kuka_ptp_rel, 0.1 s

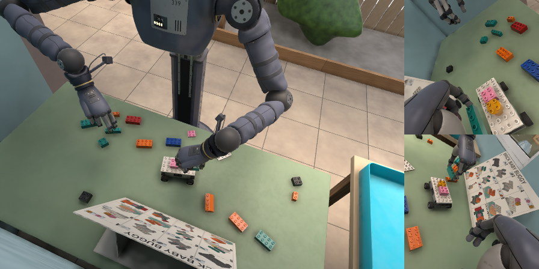R joints 61 62 -85 130 54 -47 20, 397 -130 194, 0 0 -100, 57 82 0, 44, tips 15 17 124, 24 76 125, 6 77 125, -10 41 66, -21 39 60. L joints 13 38 -21 109 68 -78 -47, 431 184 125, 0 1 -100, -23 97 1, 41, tips 15 -6 125, 15 -79 125, 6 -45 63, -10 -42 57, -22 -41 52. Torso joints 756. Base. Camera 831 290 883, -58 -11 -81, -29 96 8

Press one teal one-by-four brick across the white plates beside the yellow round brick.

R: PTP_REL {A1 0.00, A2 -0.05, A3 0.01, A4 0.09, A5 -0.12, A6 -0.11, A7 0.14}
L: PTP_REL {A1 -0.27, A2 -1.02, A3 -0.98, A4 -1.16, A5 -1.17, A6 1.15, A7 -0.52}
L: GRIP(25.7)
